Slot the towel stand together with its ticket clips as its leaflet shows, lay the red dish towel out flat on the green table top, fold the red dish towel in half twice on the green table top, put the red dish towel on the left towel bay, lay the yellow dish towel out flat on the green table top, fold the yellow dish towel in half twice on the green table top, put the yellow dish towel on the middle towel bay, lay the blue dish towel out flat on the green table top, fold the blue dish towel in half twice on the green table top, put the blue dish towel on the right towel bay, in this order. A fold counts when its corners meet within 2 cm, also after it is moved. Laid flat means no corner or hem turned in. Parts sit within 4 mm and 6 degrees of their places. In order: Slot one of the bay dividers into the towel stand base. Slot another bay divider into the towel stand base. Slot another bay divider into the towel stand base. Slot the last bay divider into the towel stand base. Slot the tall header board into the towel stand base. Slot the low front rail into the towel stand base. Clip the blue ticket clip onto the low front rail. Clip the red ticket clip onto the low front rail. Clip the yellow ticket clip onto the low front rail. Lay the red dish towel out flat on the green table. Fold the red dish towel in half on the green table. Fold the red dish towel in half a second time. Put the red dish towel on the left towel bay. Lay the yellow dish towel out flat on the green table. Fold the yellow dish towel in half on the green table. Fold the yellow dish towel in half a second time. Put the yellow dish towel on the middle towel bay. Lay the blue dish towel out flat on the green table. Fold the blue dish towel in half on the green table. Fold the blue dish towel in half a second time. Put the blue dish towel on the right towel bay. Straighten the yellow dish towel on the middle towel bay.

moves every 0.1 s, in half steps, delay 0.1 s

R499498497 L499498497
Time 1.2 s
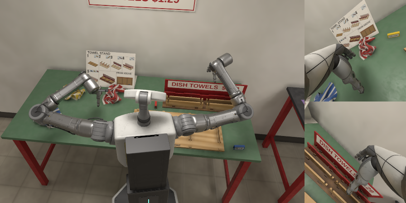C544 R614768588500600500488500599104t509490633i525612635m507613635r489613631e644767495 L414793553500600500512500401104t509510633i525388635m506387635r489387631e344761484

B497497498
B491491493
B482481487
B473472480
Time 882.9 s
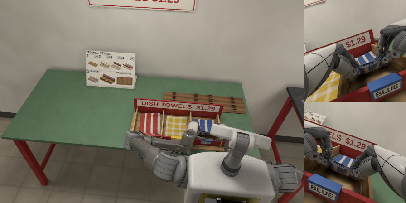C544 R611825505468586540510461592000t516537636i525554636m506554636r489551632e694799406 L587825507539586532491539408001t516464635i525447635m506446636r489448632e479779451

Rt503523492 Lt503477492
Rt503523492 Lt503477492
R501498498501500498500t503523492 Lt503477492i497512495
Rt501514495i499496498m501500498r499507501 Lt501485495i499504498m500500498r500494501
Rt499496498i501516502m501511499r499518501 Lt499503498i501486501m500489499r500483501
Rt497482499i501529501m501524501r500528500 L499498497t497517499i500474501m500476501r500472500
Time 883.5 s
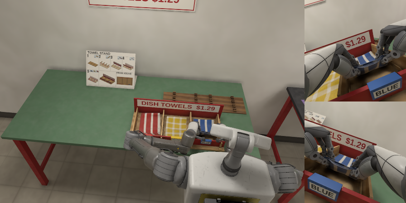C544 R611825504469586540510461592001t516538635i526555636m506556636r489555632e694799406 L587825507539586532491539408002t516463635i526446636m507444636r489445632e479780451

Rt496478499i501528499m500527499r500528500 Lt497521499i500475500m500474499r500478500
Ri498517498m499519499r501516499 Li498483499m500482499r500489499
Rt499493500r500507499 Lt499507500i499491499m500492499r500492499
Rm500502500 Lt500501500
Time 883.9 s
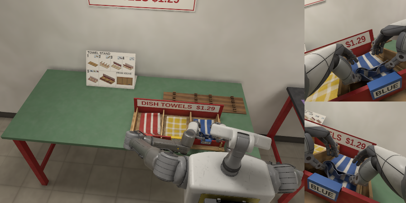C544 R611825504469586540510461592049t513518634i526583635m506583635r489584632e694799406 L587825507539586532491539408047t513482634i525420636m507418635r489421632e479780451

hold
hold
hold
R499496497 L499496497
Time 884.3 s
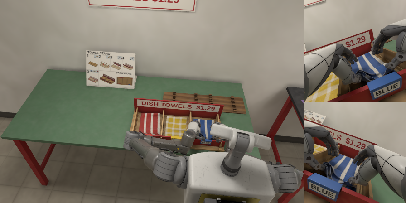C544 R611825504469586540510461592050t513517634i524584635m507584635r488584631e694799406 L587825507539586532491539408049t513482634i525416635m507417635r489416631e479780451

hold
R499496497 L499496497
hold
R499496497 L499496497
Re505494503 L500496496502502501500
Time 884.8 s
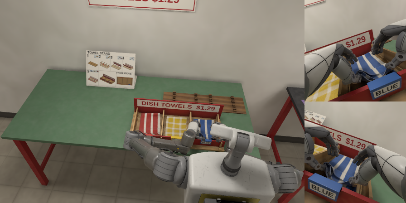C544 R611825504469586540510461592050t513517634i524584635m507584635r488584631e694799406 L587825507539586532491539408049t513482634i525416635m507417635r489416631e479779451

R500496496 L500496496
R500496496502498501500
R500496496 L499496497
R499494497 L500494496
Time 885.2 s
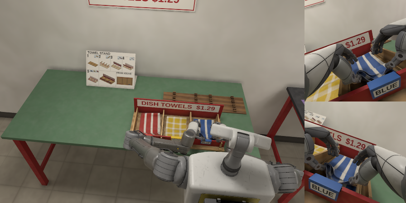C544 R611824504468586540509461592050t513517634i524584635m507584635r488584631e695798406 L587824507539586533490539409049t513482634i525416635m507417635r489416631e478779451

R499492495 L499492495
R499490495 L499490495
R500490493 L499488495
R500488493 L498488492
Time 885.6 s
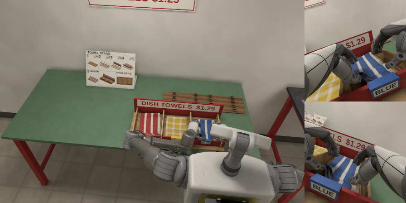C544 R611823503468586540509461591050t513517634i524584635m507584635r488584631e695798406 L587823506539586533490539409049t513482634i525416635m507417635r489416631e478779451

R500488493 L498488492
R500488493 L498488492
R498488492 L500488493
R498488492e503492506 L498488492
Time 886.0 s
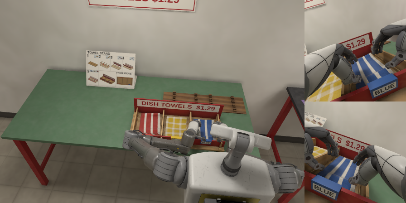C544 R611821502468586540509460591050t513517634i524584635m507584635r488584631e696797406 L586821505539586533490539409049t513482634i525416635m507417635r489416631e477778451

R501486491e505490507 L498486492
R501482491e506490506 L498482492
R500476488 L497476489
R500472488 L498472487e496484507
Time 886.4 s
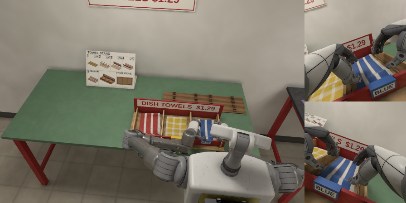C544 R611818501468586540509461591050t513517634i524584635m507584635r488584631e697796406 L586818503539586533490539409049t513482634i525416635m507417635r489416631e477777452

R500470488 L498470487e495482509
R501468487 L495468488e495482509
R501470487 L494470490
R500472488 L497474489
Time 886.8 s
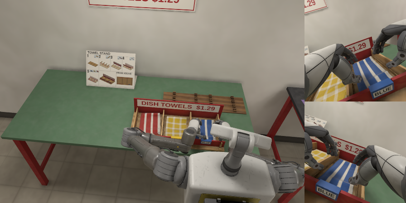C544 R611812498468586540509460591050t513517634i524584635m507584635r488584631e699794407 L585812501539586533490539409049t513482634i525416635m507417635r489416631e475774453

R498478492 L499480490
R499486495 L499486495
hold
L499496497
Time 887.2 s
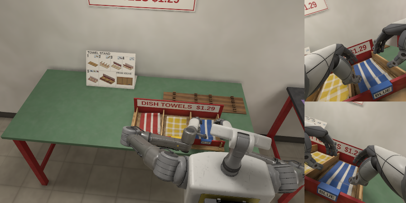C544 R611808497468586540509460591050t513517634i524584635m507584635r488584631e700792408 L585808500539586533490539409049t513482634i525416635m507417635r489416631e475772454

hold
hold
R505492499498502496500 L492492502496498502500
R513484501492504493500 L483484506494498506500
R523472504484504491500 L468474512489496512500e486448517
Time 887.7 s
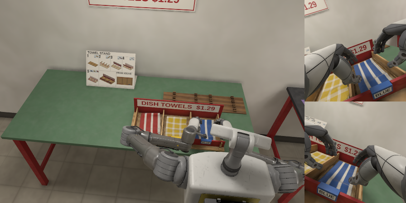C544 R612807497469586540509461592050t513517634i524584635m507584635r488584631e700792409 L584807500539587532490538408049t513482634i525416635m507417635r489416631e474771454

R532462509479506488500 L453466517483494518500e480426523
R540460511478506483500 L442462525481494521500e476414521
R542464515474506481500 L433464528479496525500
R543472518475506479500 L426472533478496527500
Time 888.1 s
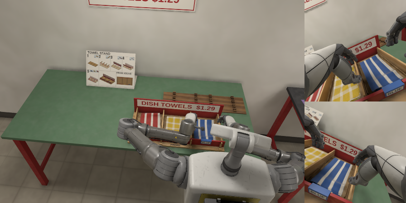C544 R619801498478593529510473596050t513517634i524584635m507584635r488584631e703781417 L575801503527593523490527404049t513482634i525416635m507417635r489416631e470757457

R542480519475504479500e508434546 L422480536478496527500
R541486521479504481500 L425486535479496525500
R537488519482502483500 L434488531483498522500
R527490513487502486500 L450490522486498517500e496456502
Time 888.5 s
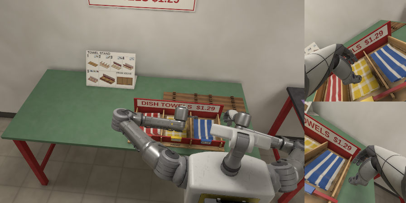C544 R628797502492599514510487599050t513517634i524584635m507584635r488584631e705768426 L560798509511599509489511401049t513482634i525416635m507417635r489416631e464741458

R517492507492502491500 L470492513491498511500e501470503
L485496505e504484505
Le502496504
hold
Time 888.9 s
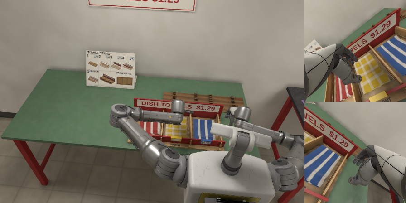C544 R633796505501600505511495599050t513517634i524584635m507584635r488584631e705763429 L550796513501600500490500401049t513482634i525416635m507417635r489416631e463733458

R501494498
hold
hold
R507500495t500497499i500503500m500503500r500503500 L510502499t500503500i500497500m500497500r500497500
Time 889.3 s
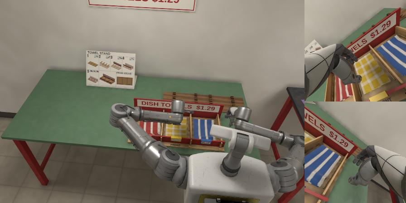C544 R633796505501600505511495599050t513517634i524584635m507584635r488584631e705764430 L550796513501600500490500401049t513482634i525416635m507417635r489416631e463733458

R517498491t499494499i500507500m500507500r500507500 L525504501t499506500i500494500m500493500r500494500
R534496485t499491500i500510500m500510500r500510500 L547508502t498509500i500491500m500490500r500491500
R549496479t498489500i500511500m500511500r500511500 L568510502t498511500i500489500m500489500r500489500
R556496474t498489500i500511500m500511500r500511500 L581514503499500502500t498511500i500489500m500489500r500489500
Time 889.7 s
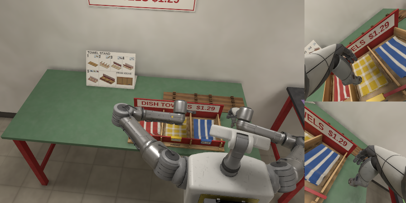C544 R637796503501600505511494599062t512512634i524590635m507590635r488591631e708763427 L555798514501600500490500401060t512487634i525411636m507410635r489410631e467736461

R559496474t498489500i500511500m500511500r500511500 L588516504t498512500i500489500m500489500r500489500e585522541
R559494474t498489500i500509500m500511500r500511500 L589518505t498511500i500490500m500489500r500489500e587518538
R553494475t498489499i500510500m500511500r500509500 L588518507m500493500e590522533
R548494477t499492499i500505501m500509500r500508500 L587520506e586524526
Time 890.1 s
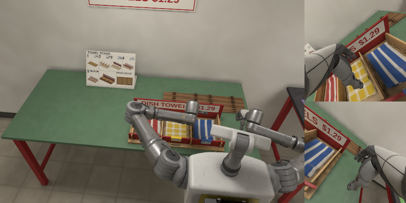C544 R649795498501600506511494599090t510498634i525604635m507604635r488605632e717760416 L573801516500600499490499401089t510502634i525396636m507396636r489396631e483740469

R543494476i500503500 L586522510500502500500r500499500e591524522
R541496477i500502500 L584524511e590524517
R541494477 L584526511e590524512
R540492479 L581530512e584524506
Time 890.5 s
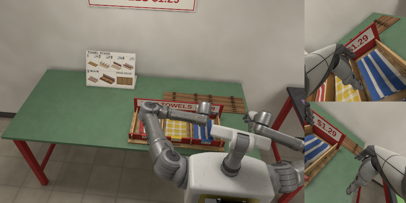C544 R660794494501600506511494599104t509490633i525608636m507613635r488613632e723755407 L592807519499600498489498401096t509505634i525393636m507393636r489392631e502745475

R538492478 L576536511501500498500
R535492479 L567540511
R531492478 L556544511
R523492483 L539542508
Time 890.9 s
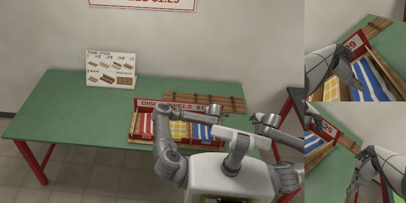C544 R669793490501600506511494599104t509490633i525612635m507613635r488613632e728750398 L609814522499600498489498401096t509505634i525393636m507393636r489392631e520750476

R517494487 L520536505
R510496490 L507532504
R507498492 L502526501e516514496
R504498493 L497516501
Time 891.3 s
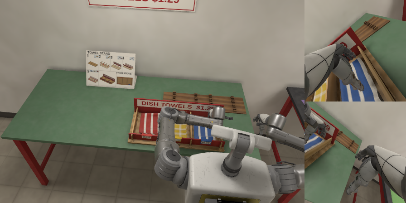C544 R673792487501600506511494599104t509490633i525612635m507613635r488613632e730746393 L616823523499600498489498401096t509505634i525393636m507393636r489392631e527756474

R503498495 L498508499
L497504498500500500500
hold
hold
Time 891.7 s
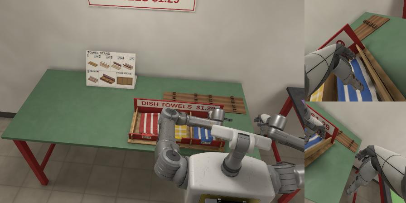C544 R674793486501600505511495599104t509490633i525612635m507613635r488613632e731745391 L616826524500600498489498401096t509505634i525393636m507393636r489392631e528757474

hold
hold
hold
R497496498 L497496498
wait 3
L498498499t499509498
hold
Lt499508498
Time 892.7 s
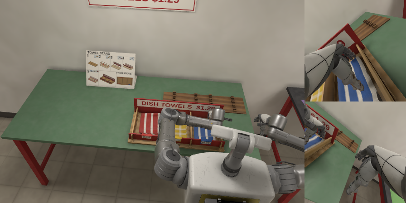C544 R674792487501600505511495599104t509490633i525612635m507613635r488613632e731745391 L615826524499600498489498401096t509505634i525393636m507393636r489392631e528757474

Lt499506498
Lt499505498
hold
hold
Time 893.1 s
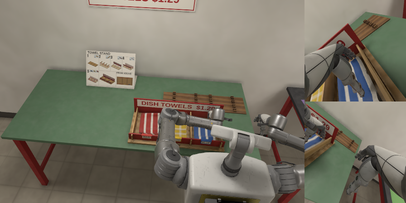C544 R674792487501600505511495599104t509490633i525612635m507613635r488613632e731745391 L615826524499600498489498401104t508517630i525393636m507393636r489392631e528757474

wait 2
L497500498
L497502498
L498508499
L498510499
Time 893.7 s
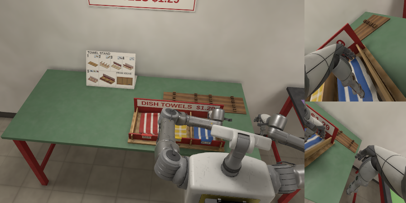C544 R674792487501600505511495599104t509490633i525612635m507613635r488613632e731745391 L615826524499600498489498401104t508518630i525393636m507393636r489392631e528757474

L498512499
L498512499
L497512501
L497510501
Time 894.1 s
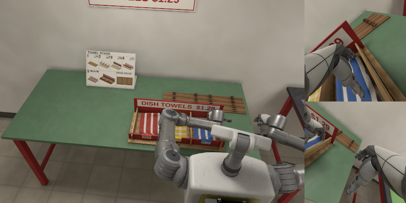C544 R674792487501600505511495599104t509490633i525612635m507613635r488613632e731745391 L615829524499600498489498401104t508518630i525393636m507393636r489392631e529759473

L497508501
L499508502
L499508502501498498500
L497506501
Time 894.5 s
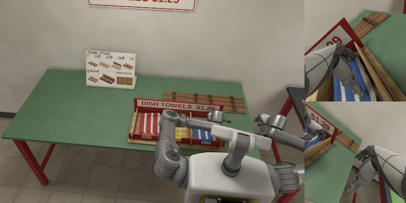C544 R674792487501600505511495599104t509490633i525612635m507613635r488613632e731745391 L615831525499600498489498401104t508518630i525393636m507393636r489392631e529760472

L498506499
L498506499
hold
L498500499
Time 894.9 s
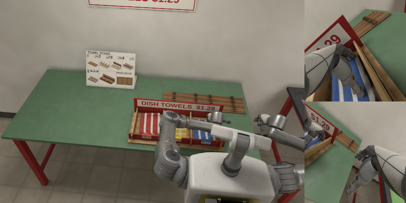C544 R674792487501600505511495599104t509490633i525612635m507613635r488613632e731745391 L616833525500600498490498400104t508518630i525393636m507393636r489392631e530761472

hold
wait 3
L498500499
L498502499
L497504498
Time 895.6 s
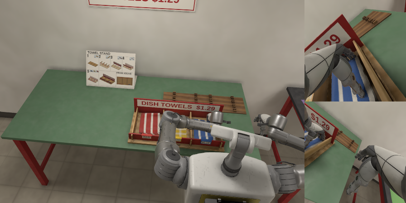C544 R674792487501600505511495599104t509490633i525612635m507613635r488613632e731745391 L616834525500600498490498401104t508518630i525393636m507393636r489392631e530762472

L497504498
hold
hold
hold
